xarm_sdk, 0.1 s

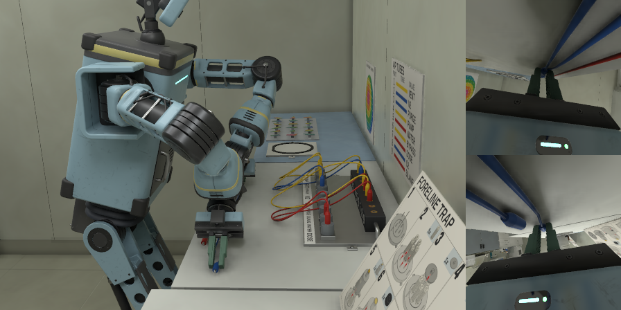R 272 -422 15, -1 -79 -61, 100 -1 0, 12. L 265 192 17, -2 79 -61, -100 -1 1, 12. Base. Camera 460 -1527 570, -12 96 -26, 99 11 -5
right.set_servo_cartesian([271.7, -422.2, 15.2, -180.0, 52.4, 89.6])
right.set_gripper_position(95)
left.set_servo_cartesian([265.3, 192.0, 17.3, 178.6, 52.6, -90.4])
left.set_gripper_position(96)
base.move(0.0, 0.0, 0.0)

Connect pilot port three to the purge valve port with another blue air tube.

right.set_servo_cartesian([271.3, -422.0, 14.3, -179.4, 52.1, 90.0])
right.set_gripper_position(0)
left.set_servo_cartesian([267.8, 192.5, 13.5, 179.5, 51.9, -89.8])
left.set_gripper_position(2)
